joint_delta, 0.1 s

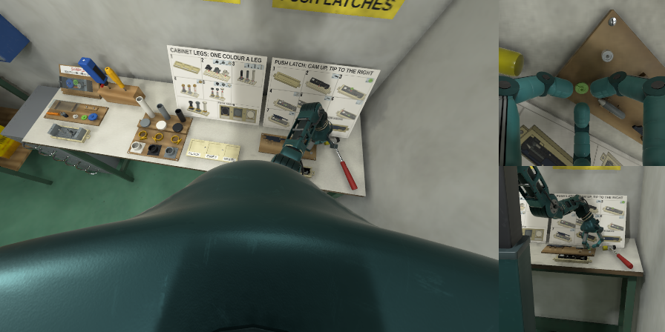R joints 25 33 60 -36 -75 -114, 513 -275 16, 0 0 -100, -4 100 0, 23, tips 0 -20 136, 17 10 136, -17 10 136. Torso joints 705. Camera 87 2 774, 37 1 -93, 3 -100 0

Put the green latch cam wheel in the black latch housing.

R499502476495515517501t500500500i500500500m500500500
